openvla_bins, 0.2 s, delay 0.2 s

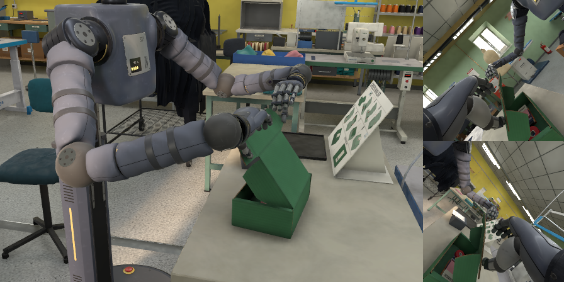R 96 -2 998, 35 53 77, 20 -85 49, 62, tips 14 8 124, 21 85 126, 4 86 125, -13 86 121, -28 88 109. L 209 -85 1258, -18 92 -34, 42 39 82, 62, tips 15 -9 125, 21 -85 125, 4 -85 125, -12 -86 122, -28 -88 109. Base. Camera 591, 2 -94 -34

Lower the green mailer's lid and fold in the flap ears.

127 128 128 128 128 128 166 128 128 128 128 128 128 128 128 128 128 128 128 128 128 128 129 124 127 128 121 125 166 128 128 128 128 128 128 128 128 128 128 128 128 128 128 128 128 128 128
